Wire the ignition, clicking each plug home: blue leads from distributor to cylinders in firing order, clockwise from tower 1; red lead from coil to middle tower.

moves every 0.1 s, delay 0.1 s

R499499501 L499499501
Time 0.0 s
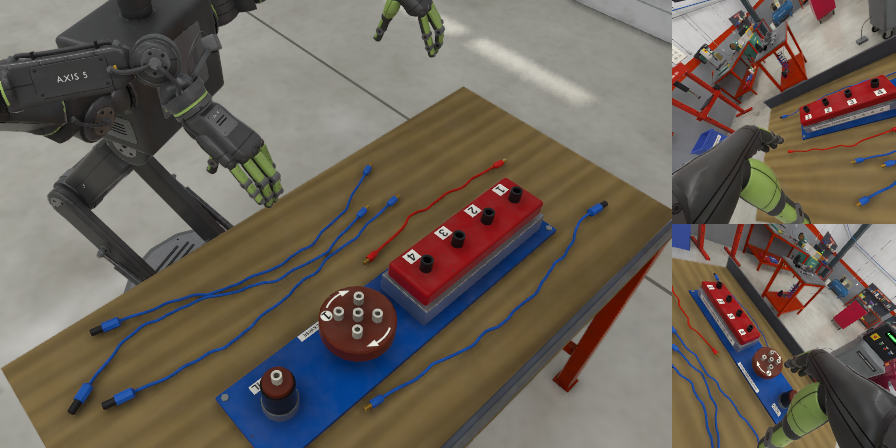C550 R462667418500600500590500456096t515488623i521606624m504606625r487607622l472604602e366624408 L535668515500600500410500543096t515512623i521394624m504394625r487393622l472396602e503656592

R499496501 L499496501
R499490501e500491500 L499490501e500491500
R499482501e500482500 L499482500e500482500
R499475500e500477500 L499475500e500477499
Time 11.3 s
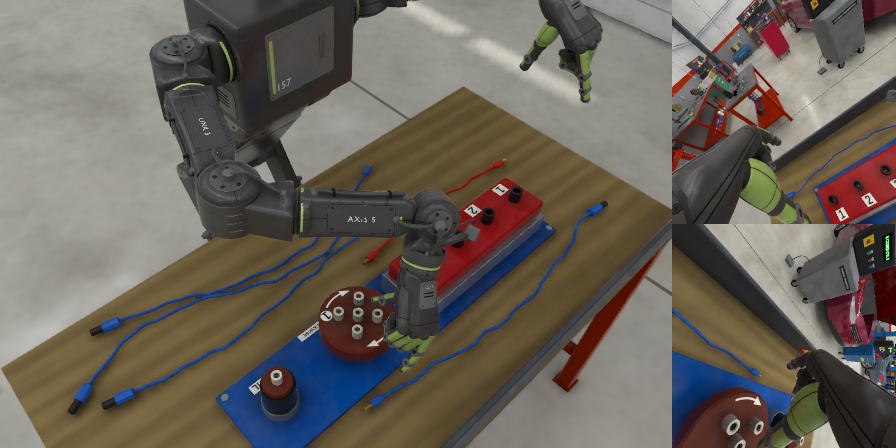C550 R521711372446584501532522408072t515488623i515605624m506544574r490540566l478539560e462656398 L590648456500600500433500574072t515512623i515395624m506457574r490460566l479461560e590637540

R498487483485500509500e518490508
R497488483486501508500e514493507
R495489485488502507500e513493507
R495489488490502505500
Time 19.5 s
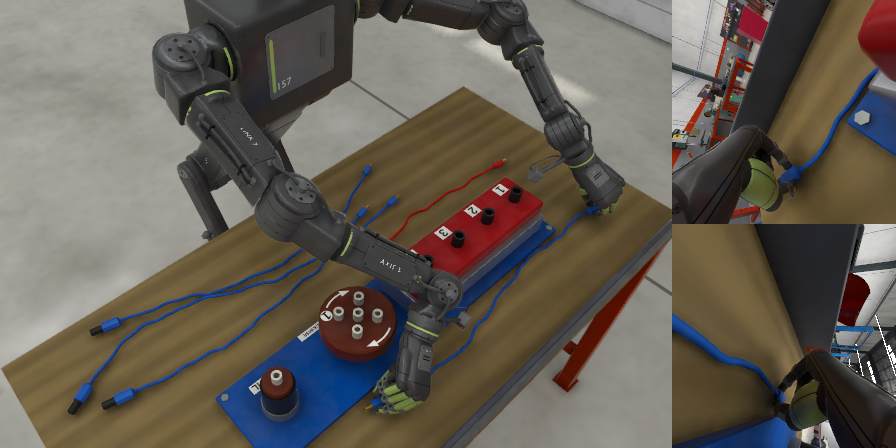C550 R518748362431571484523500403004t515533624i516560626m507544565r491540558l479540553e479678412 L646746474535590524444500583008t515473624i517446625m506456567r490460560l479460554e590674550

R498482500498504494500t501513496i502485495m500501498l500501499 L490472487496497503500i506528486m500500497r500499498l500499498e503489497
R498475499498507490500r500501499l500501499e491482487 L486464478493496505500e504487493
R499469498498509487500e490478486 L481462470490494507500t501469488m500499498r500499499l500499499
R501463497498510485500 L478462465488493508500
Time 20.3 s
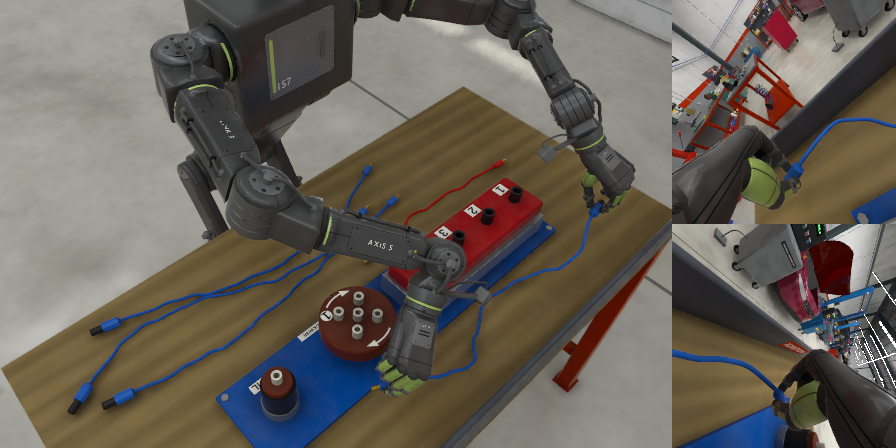C550 R521723360457590491498489401004t516533624i516559626m507545563r490543556l478542551e467661400 L632720450515599499430511571006t520472624i516447625m507455563r490458556l478458551e591668542

R503465496497510484500 L476468462485492510500
R502469496497511484500 L477470463486492509500
R501474497497510485500 L479474467488493508500t499469488r499499500
R501478498498508487500 L482476472490494507500
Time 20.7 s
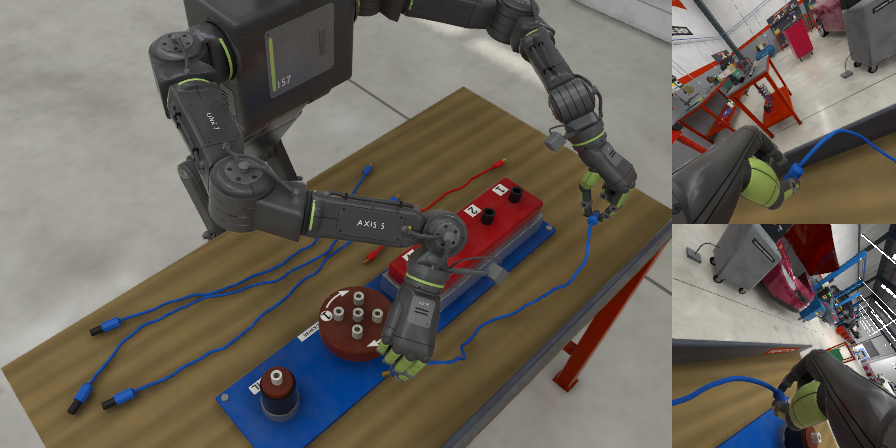C550 R524708358479597491479487403004t516533624i516559626m507545563r490543556l478542551e462655398 L621707433501598480421514560006t519472624i516447625m507455563r490458556l478458551e591667533

R500482499499506490500 L484481477493496505500
R500487500499504494500 L488486484496498502500t500471489i506527485
R500491500 L492491490498499501500t501477492i504523489m500500501
R500495500 L496495495t501482495i503518492r500500501
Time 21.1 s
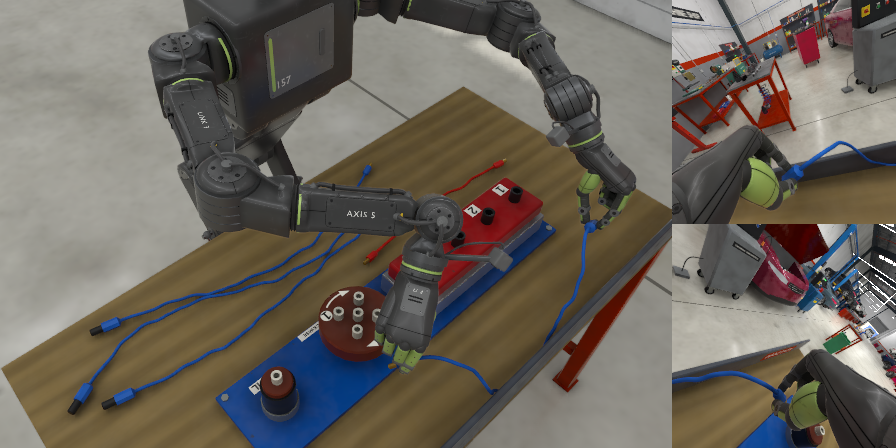C550 R525702357490599490470488405004t516533624i516559626m507545563r490543556l478542551e460653397 L615700423497596471417514554006t515471624i516446625m507455563r489457556l478458551e590667528

Lt502488497i502512495m500501503r500501502l501501501
L499498500t503492498i499509496m500501503r500501503l501501502
Lt505492498i496510496m500501504r500501503l501501503
Lt505492498i500510496
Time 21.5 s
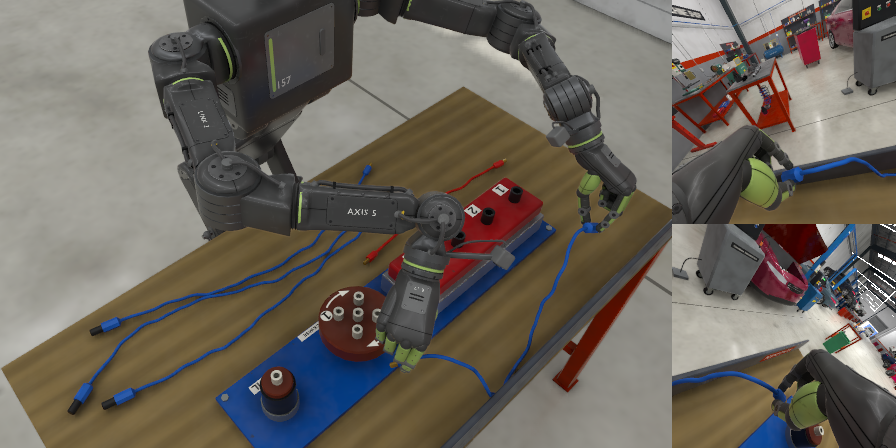C550 R525701357490599490470488405004t516533624i516559626m507545563r490543556l478542551e460653397 L615699422496595471417514554007t513472624i517445626m507456566r490458559l478459553e590667527

B497501500
Lm500500501r500500501l500501501 B488504500
B474509500
R497496505499500499500 Lt501490498m500500501 B460513499
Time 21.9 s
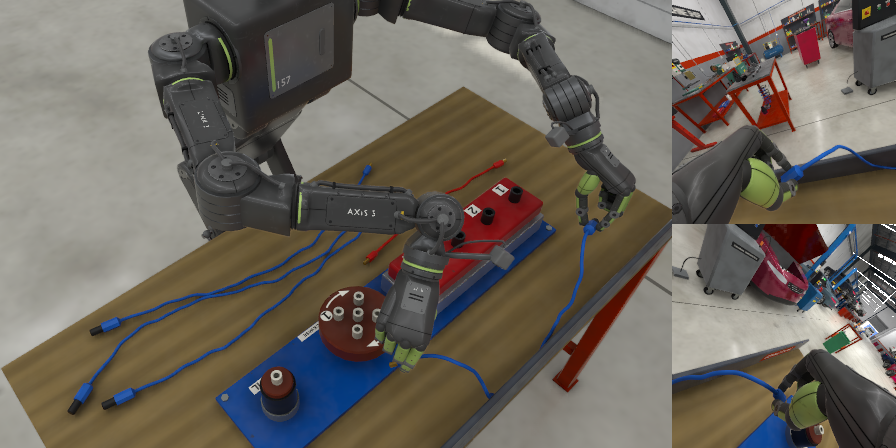C550 R524702359490599491470488405004t516533624i516559626m507545563r490543556l478542551e458653402 L614700424496596471417513554007t516472624i516445625m507456568r490458560l478460555e588667532

B450517499
B446518500
L500499502 B447518500
B453516499
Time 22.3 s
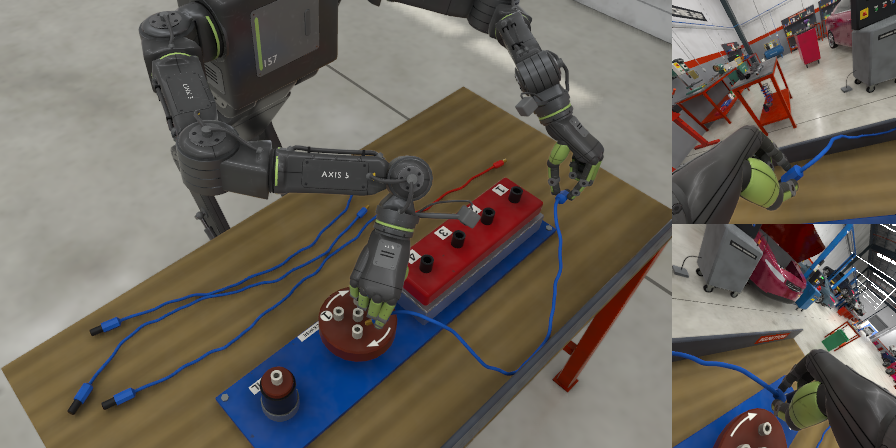C550 R513700382491599489470487405004t516533624i516559626m507545563r490543556l478542551e448653424 L604698447497595470417514554007t516472624i516445625m507456569r490459561l478460555e578667554

B462513499
B475509500
B489504500
hold
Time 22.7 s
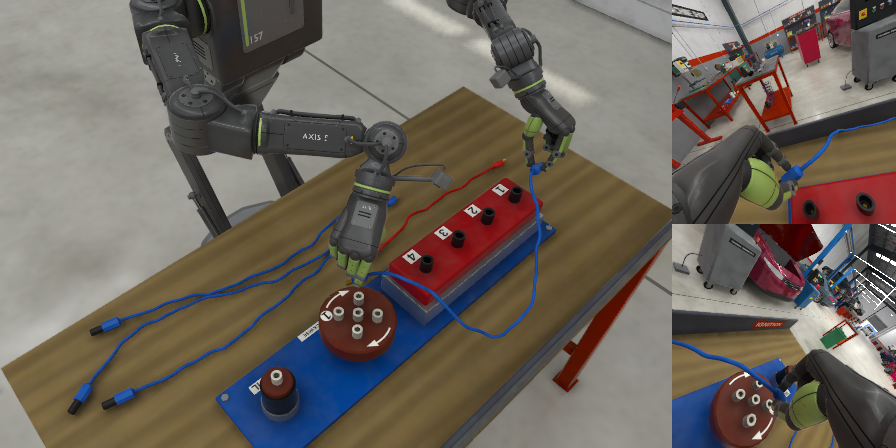C550 R508701396491599489470487406004t516533624i516559626m507545563r490543556l478542551e444653436 L598699461496595470417514554007t516472624i516445625m507456569r490459561l478460555e573667565

R500501497
hold
hold
hold
